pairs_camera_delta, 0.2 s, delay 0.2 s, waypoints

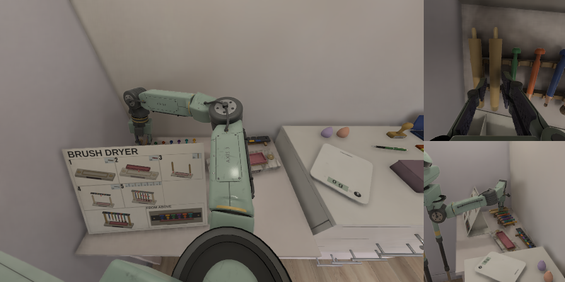R -327 27 685, -18 78 60, 97 5 23, 29. Base. Camera 563, 0 -71 -71

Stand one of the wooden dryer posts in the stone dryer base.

position x=-1 y=+8 z=+9 | base forward=+0 left=+1 turn_left=+0.0
